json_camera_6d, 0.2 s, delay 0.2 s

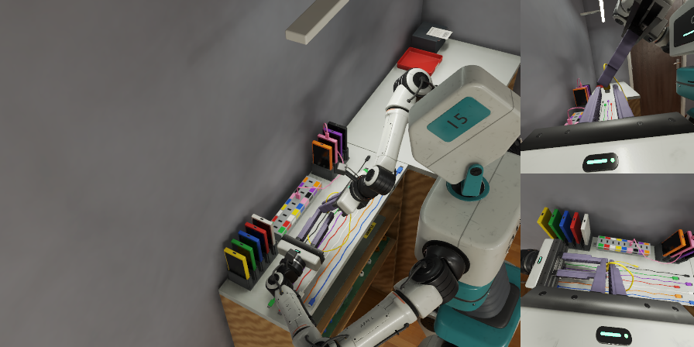R 191 96 1721, -45 30 84, 55 -65 53, 7. L 190 121 1735, 53 -73 42, 83 34 -44, 28. Base. Camera 1544, -11 -68 -72
{"right": {"position": [0.191, 0.096, 1.721], "rotation": [-0.703, -0.700, -0.122, 0.552, -0.647, 0.526], "gripper": 0.007}, "left": {"position": [0.190, 0.121, 1.735], "rotation": [-0.179, -0.585, -0.791, 0.829, 0.344, -0.442], "gripper": 0.028}, "base": [0.000, 0.000, 0.000]}

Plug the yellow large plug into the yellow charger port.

{"right": {"position": [0.191, 0.096, 1.721], "rotation": [-0.703, -0.700, -0.124, 0.551, -0.647, 0.527], "gripper": 0.000}, "left": {"position": [0.176, 0.138, 1.721], "rotation": [-0.177, -0.587, -0.790, 0.830, 0.342, -0.440], "gripper": 0.028}, "base": [0.000, 0.000, 0.000]}
